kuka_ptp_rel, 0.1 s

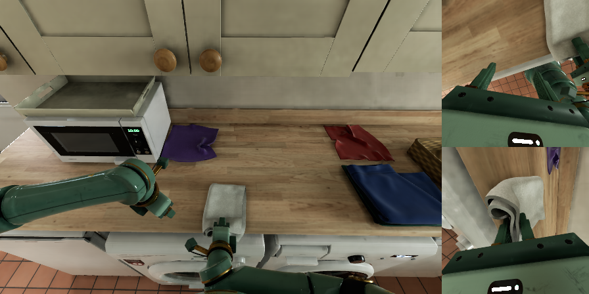R joints 19 10 -83 90 -7 -96 32, 349 -4 941, 81 -5 -58, 58 -4 81, 20. L joints 51 48 -78 126 78 -106 74, 356 181 1069, 24 0 -97, -56 -82 -14, 80. Torso joints 544. Base. Head 0 46. Camera 99 0 1583, 70 0 -72, 0 -100 0

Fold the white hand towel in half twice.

R: PTP_REL {A1 0.32, A2 0.00, A3 0.54, A4 0.41, A5 0.95, A6 -0.03, A7 -0.79}
R: GRIP(35.7)
